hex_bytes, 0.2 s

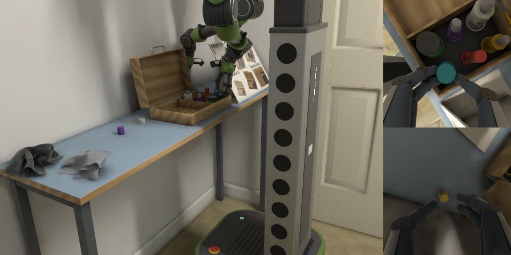R -48 386 1770, -13 97 -20, 3 -20 -98, 35, tips 0 -27 145, 12 26 146, -12 26 147. L 111 378 1545, -27 96 -11, -37 0 93, 24, tips 0 20 145, 12 -26 146, -12 -18 146. Base. Camera 443, -1 33 94, 100 4 0

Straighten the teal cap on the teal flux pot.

800800800800800800B8D800800800800800800800800800800800800800800800BA580084F8038007C18038007B9802800800800
